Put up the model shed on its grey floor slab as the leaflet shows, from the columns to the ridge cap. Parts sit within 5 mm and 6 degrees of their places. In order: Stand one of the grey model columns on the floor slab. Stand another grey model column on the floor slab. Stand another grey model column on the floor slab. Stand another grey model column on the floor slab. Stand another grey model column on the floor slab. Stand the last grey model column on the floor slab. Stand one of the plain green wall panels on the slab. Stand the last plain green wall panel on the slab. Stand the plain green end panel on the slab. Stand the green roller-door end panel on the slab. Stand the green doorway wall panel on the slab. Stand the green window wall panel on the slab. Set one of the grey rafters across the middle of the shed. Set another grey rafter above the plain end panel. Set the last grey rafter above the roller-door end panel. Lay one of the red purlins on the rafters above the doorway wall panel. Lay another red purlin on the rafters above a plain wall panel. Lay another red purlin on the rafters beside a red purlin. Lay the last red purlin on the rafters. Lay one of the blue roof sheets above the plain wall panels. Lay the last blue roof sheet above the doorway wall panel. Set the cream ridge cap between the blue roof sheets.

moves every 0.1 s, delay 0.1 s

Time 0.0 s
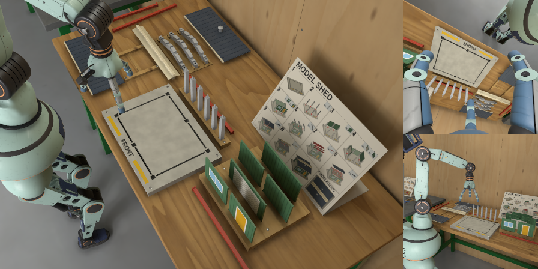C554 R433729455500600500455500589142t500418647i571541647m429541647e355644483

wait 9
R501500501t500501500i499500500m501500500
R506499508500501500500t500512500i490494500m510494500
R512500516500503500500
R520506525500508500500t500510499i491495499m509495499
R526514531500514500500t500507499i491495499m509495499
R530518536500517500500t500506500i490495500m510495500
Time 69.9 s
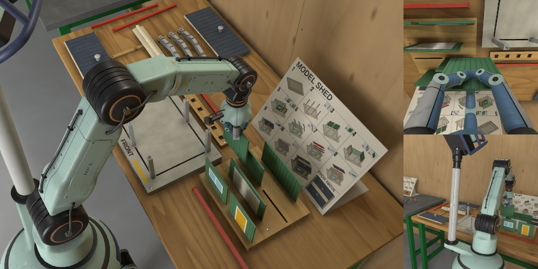C554 R522755438504600502501498600001t500492645i506501645m490505647e455659390

R469516538
R469517538
R469518538
R471517535501501501500
R478516527
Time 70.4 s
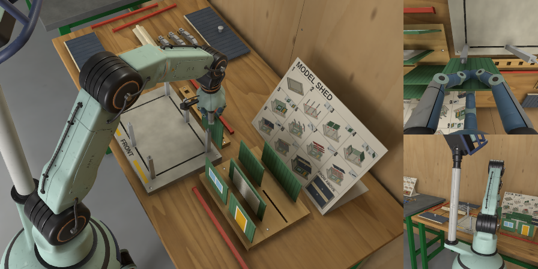C554 R504765458503600502501498600001t500492645i506501645m490505647e452662400

R483517520
R491514511i477495485m526485480
R497510504500500500500
R500505500
hold
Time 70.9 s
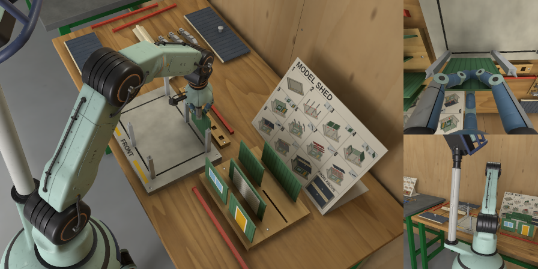C554 R497773467503600502502498600001t500492645i505501645m490505647e451665406

hold
hold
hold
R496501498500499500500i477496486
R493502497
R492501496500499500500t500515491i478489483m525486482
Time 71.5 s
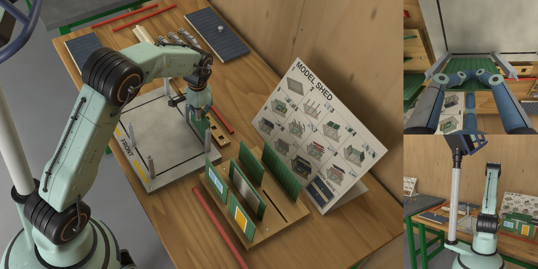C554 R496774467503600502501498600001t500492644i505502645m490505647e451665406

R494501497500499500500
R497502499
R499504500500499500500
R500505500
R500505500
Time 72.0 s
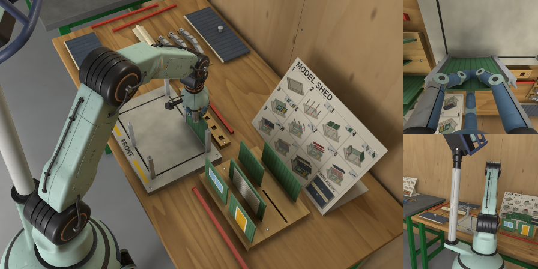C554 R494775466503600502500498600001t500492645i506501645m490505647e450664405

R500506500
R500507500
hold
R499505500
hold
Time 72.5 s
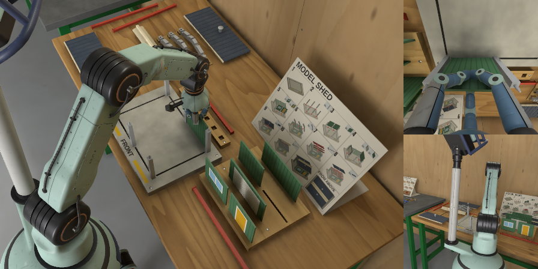C554 R494777466503600503500497600001t500492645i505501645m490504646e451665406

hold
hold
hold
R500504500
R500509500t500511494i483492489m520490488
